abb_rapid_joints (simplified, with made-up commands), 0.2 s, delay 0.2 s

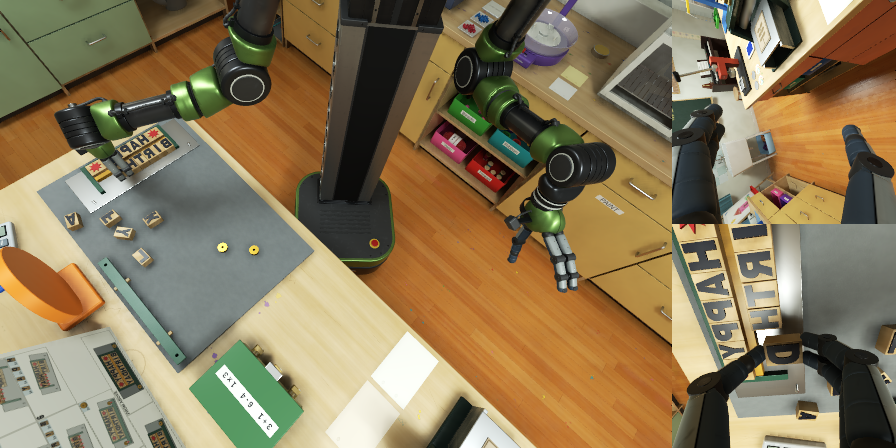R joints 72 12 71 -39 -68 -106, 170 -704 70, 0 -1 -100, 72 69 0, 35, tips 0 -27 145, 12 25 147, -12 25 146. L joints 10 -12 124 0 -100 -1, 495 294 251, 77 14 -62, -61 -9 -78, 126, tips 0 75 145, 12 -74 147, -12 -74 147. Torso joints 766. Base. Camera 679 -203 869, -41 10 -91, 2 99 10
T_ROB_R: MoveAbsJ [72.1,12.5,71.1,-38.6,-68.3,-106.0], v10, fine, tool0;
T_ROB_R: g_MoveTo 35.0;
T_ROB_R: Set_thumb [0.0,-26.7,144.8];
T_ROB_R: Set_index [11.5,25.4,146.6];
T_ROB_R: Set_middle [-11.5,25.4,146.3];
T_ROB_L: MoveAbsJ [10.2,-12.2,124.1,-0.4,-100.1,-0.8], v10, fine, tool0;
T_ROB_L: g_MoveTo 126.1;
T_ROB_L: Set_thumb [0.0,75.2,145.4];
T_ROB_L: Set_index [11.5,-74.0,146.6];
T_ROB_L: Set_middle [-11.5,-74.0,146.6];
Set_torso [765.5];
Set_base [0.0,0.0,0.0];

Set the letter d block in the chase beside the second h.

T_ROB_R: MoveAbsJ [71.7,14.3,64.5,-40.2,-66.2,-101.9], v150, fine, tool0;
T_ROB_R: g_MoveTo 20.6;
T_ROB_R: Set_thumb [0.0,-17.0,142.3];
T_ROB_R: Set_index [11.5,16.7,144.6];
T_ROB_R: Set_middle [-11.5,16.8,144.4];
T_ROB_L: Set_index [11.5,-74.1,146.5];
T_ROB_L: Set_middle [-11.5,-74.1,146.5];
Set_base [-0.1,-0.1,0.0];
